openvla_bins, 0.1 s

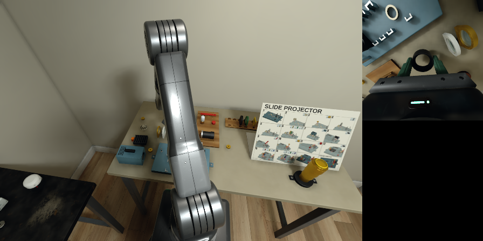R -20 65 925, 0 71 70, -82 -40 41, 54. Base. Camera 751, 0 -71 -70

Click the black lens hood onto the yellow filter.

132 119 117 128 128 128 102 128 128 128
